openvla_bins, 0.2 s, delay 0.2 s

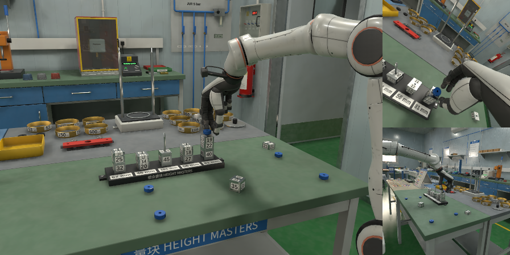R 75 -1 1088, -1 96 28, -37 -26 89, 26, tips 22 43 176, 34 90 178, 9 91 177, -14 58 88, -30 56 80. Base. Camera 1219, 1 -96 -29

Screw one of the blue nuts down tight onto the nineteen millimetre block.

117 133 111 128 128 128 50 129 128 128 128 128 128 128 128 128 128 128 128 128 128 128 128 128 128
